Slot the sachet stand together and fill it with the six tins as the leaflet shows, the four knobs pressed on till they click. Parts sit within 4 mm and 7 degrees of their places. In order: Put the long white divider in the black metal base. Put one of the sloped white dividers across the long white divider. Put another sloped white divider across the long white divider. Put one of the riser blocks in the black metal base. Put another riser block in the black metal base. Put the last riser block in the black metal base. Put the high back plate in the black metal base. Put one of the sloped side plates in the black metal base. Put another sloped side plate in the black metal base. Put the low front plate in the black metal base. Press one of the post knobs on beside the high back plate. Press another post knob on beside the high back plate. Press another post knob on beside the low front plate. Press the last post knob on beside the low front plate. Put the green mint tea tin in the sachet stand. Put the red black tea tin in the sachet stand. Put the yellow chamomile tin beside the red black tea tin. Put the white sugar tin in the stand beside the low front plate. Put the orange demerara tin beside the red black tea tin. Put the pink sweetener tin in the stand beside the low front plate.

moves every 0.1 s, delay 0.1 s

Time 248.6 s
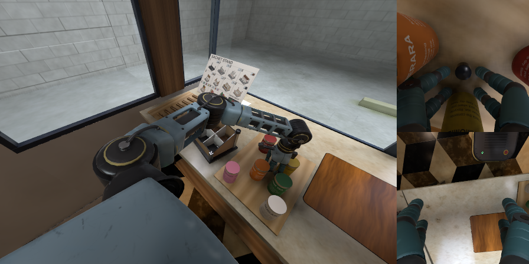C545 R607557203500600500443500582112t519434631i519566631m481566631r481434631e570515137 L583634328500600500537500593035t519525631i519474631m481475631r481525631e509563336 E555545

Lt500489500i500512500m500511500r500489500
Lt500497500i500506499m500505499r500495499
Lt500497500i500504500m500503500r500496500
Lt500495500i500506500m500505500r500495500
Lt500496500i500505500m500504500r500496500
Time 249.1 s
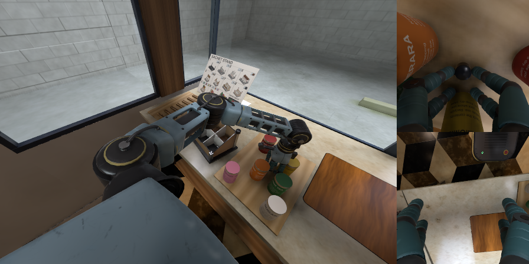C545 R607557203500600500443500582112t519434631i519566631m481566631r481434631e570515137 L583634328500600500537500593022t519519631i519481631m481481631r481519631e509564336 E555545

Lt500498500i500502500m500504500r500495500
Lt500497499i500505498m500502499r500497499
Lt500492497i500513495m500509496r500491496
Lt500487495i500520492m500516493r500485493
Lt500487495i500521491m500516493r500485493
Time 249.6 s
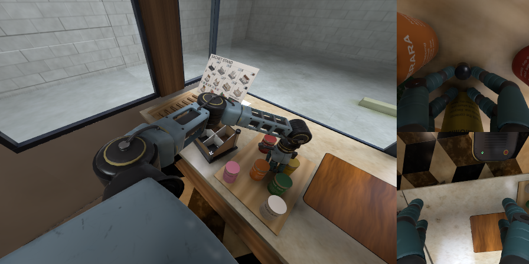C545 R607557203500600500443500582112t519434631i519566631m481566631r481434631e570515137 L583634328500600500537500593019t519518631i519482631m481488629r481511629e509564336 E555545

Lt500487495
Lm500507497r500492497
hold
Li500521491
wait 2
L499485500
